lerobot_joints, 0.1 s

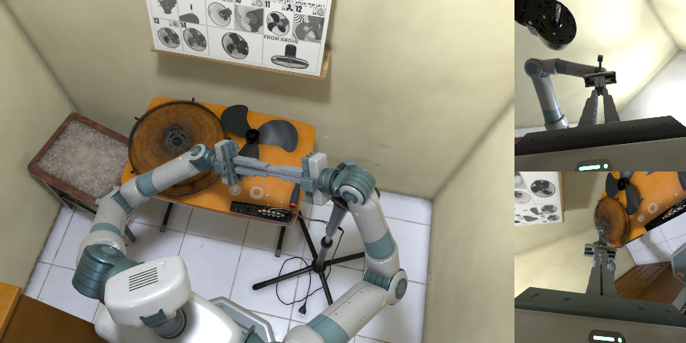R joints 59 23 -25 117 -85 88 109, 527 4 1104, 0 87 -50, -50 -44 -75, 1. L joints 32 34 -35 113 -22 39 -148, 524 30 1091, 0 -87 50, 50 43 75, 13. Torso joints 627. Base. Camera 29 -257 2259, 37 23 -90, 48 -88 -3
{"right_j1.pos": 58.9, "right_j2.pos": 22.6, "right_j3.pos": -25.3, "right_j4.pos": 116.8, "right_j5.pos": -85.0, "right_j6.pos": 87.8, "right_j7.pos": 108.9, "right_grip.pos": 1, "left_j1.pos": 31.5, "left_j2.pos": 34.0, "left_j3.pos": -35.2, "left_j4.pos": 112.8, "left_j5.pos": -22.4, "left_j6.pos": 39.2, "left_j7.pos": -147.6, "left_grip.pos": 10, "t1.pos": 626.7, "forward.pos": 0.0, "left.pos": 0.0, "turn_left.pos": 0.0}

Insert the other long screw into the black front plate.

{"right_j1.pos": 59.0, "right_j2.pos": 22.6, "right_j3.pos": -25.3, "right_j4.pos": 116.8, "right_j5.pos": -85.0, "right_j6.pos": 87.8, "right_j7.pos": 108.9, "right_grip.pos": 3, "left_j1.pos": 31.5, "left_j2.pos": 34.0, "left_j3.pos": -35.2, "left_j4.pos": 112.8, "left_j5.pos": -22.4, "left_j6.pos": 39.1, "left_j7.pos": -147.6, "left_grip.pos": 8, "t1.pos": 626.7, "forward.pos": 0.0, "left.pos": 0.0, "turn_left.pos": 0.0}
